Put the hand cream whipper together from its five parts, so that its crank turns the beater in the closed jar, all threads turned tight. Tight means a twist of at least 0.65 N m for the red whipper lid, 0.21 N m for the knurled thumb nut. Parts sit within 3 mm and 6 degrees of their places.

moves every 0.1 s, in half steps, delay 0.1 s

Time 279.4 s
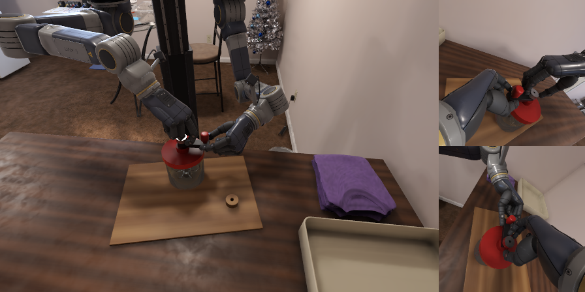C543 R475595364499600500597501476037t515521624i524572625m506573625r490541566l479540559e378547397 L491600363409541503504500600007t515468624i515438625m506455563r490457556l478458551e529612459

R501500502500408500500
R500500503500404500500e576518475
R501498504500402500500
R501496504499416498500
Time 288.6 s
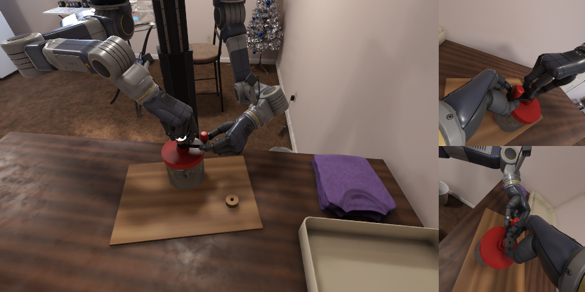C543 R475595364500600500596501470022t513528624i525564625m506564625r490542556l478542551e377549398 L491600363409541503504500600007t515469624i515439625m506455563r490457556l478458551e529613458

R500500503500580500500e510470497
R500500503500580500500t505524492i497487496m499488495r500501500e528508487
R501500502500584500500t505519494i497489497m500490496
R501500502500590500500t505522493i497488496m500489496
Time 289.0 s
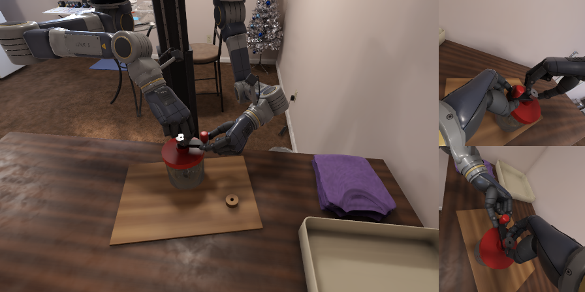C543 R475595364500600500561500421022t513528624i525564625m506564625r490543556l478542551e382546396 L491600363409541503504500600007t515468624i515439625m506455563r490457556l478458551e529612459

R501498502498584501500t506524492i497487496m500488495
R501498502498568501500t506526491
R498498501500542500500t508525491
R497498500500518500500i497489496
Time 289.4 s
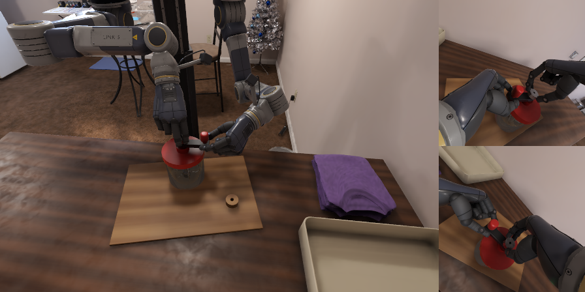C543 R476595364500600500510500400021t511528624i524563625m506564625r490543556l478542551e394544392 L491600363409541503504500600007t515468624i515438625m506455563r490457556l478458551e529612459

R496498501e503492500
hold
R498498501
Rt510525491
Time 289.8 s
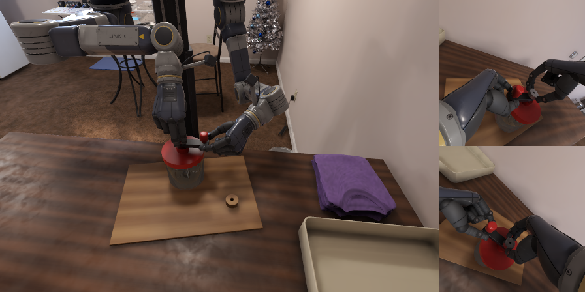C543 R475595364500600500506500400022t511528624i524563625m506564625r490543556l478542551e394543392 L491600363409541503504500600007t515468624i515438625m506455563r490457556l478458551e529613458

R498498501500514500500
R498498501500536500500
R498498501500552500500
R498498501500556500500t510526491i498488496m499487494e557500493
